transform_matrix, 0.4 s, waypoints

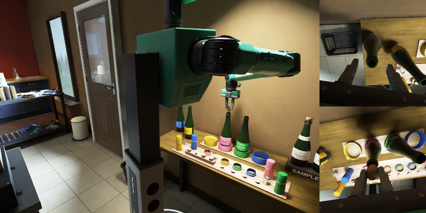R 569 67 324, 0 1 -100, 29 -96 -1, 26. L 504 514 301, 0 0 -100, 7 -100 0, 62. Base. Camera -431 -683 700, 49 82 -30, 85 -52 -2
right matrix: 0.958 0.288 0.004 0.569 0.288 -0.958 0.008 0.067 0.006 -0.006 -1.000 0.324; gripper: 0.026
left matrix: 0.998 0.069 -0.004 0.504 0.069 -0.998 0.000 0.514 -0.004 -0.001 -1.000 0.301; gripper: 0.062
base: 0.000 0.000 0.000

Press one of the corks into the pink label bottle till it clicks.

right matrix: 0.958 0.288 0.005 0.569 0.288 -0.958 0.009 0.067 0.008 -0.007 -1.000 0.313; gripper: 0.000
